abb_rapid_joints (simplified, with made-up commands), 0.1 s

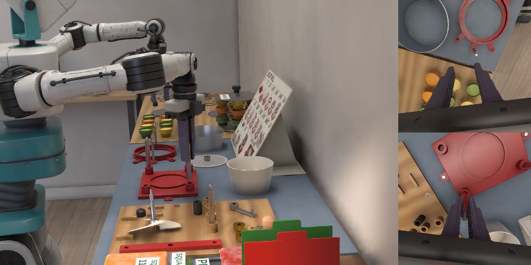R joints 100 31 -99 97 -81 85 -68, 466 -121 114, -1 0 -100, 74 68 0, 13. L joints 116 61 -111 84 -78 93 -56, 491 409 178, 0 0 -100, -98 -21 0, 40. Torso joints 375. Base. Camera 150 -1562 571, 23 94 -26, 97 -25 -4
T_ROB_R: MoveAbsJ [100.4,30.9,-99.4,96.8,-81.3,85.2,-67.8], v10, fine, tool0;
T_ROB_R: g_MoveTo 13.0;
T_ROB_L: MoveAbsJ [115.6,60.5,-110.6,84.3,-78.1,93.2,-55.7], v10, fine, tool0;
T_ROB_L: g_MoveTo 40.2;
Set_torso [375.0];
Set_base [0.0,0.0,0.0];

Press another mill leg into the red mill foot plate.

T_ROB_R: g_MoveTo 0.0;
Set_base [-0.1,-0.1,0.0];
